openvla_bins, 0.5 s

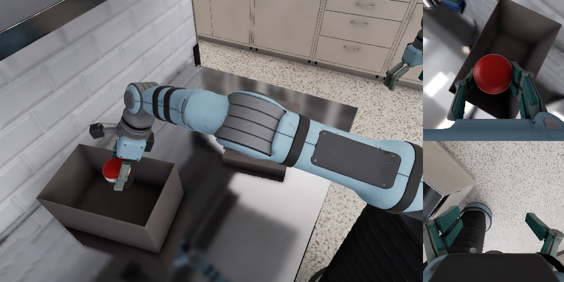R 691 -206 1042, 8 67 74, 96 -24 12, 120. L -222 77 705, -40 69 60, -20 -71 68, 61. Camera 1690, -7 -67 -74

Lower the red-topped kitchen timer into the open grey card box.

128 128 128 128 128 128 255 106 130 131 132 152 158 121
